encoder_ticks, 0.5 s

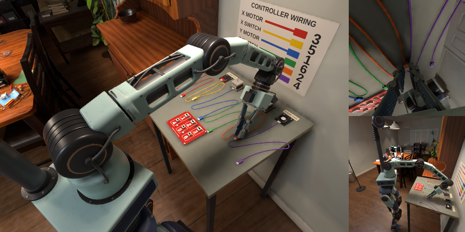R joints 17 79 -6 46 -2 93 10, 482 -199 849, -63 8 -78, -41 -88 24, 14. Torso joints 430. Base. Camera -27 -322 1507, 51 46 -73, 56 -82 -12
2240,2947,1978,2577,2023,3105,2163,14,430,0,0,2048

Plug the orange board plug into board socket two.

2191,2707,1974,2947,2021,2810,2199,0,430,0,0,2048
